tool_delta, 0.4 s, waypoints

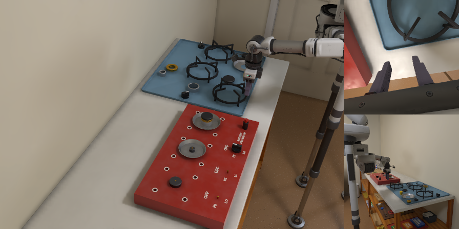R 372 1046 1509, 0 100 -1, 33 1 94, 42. Base. Camera 1164, 2 62 78, 100 -4 0

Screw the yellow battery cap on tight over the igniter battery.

R517600512500500438500 B500500500
